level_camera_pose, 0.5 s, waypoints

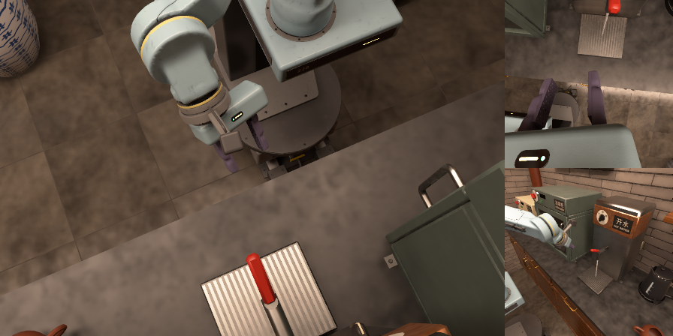R -36 706 211, 35 76 -55, -77 -11 -63, 44. Camera 1964, -1 96 27, 100 1 0
R491676303535576445423489437044

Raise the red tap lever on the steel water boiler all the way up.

R492682282533557425408501460044
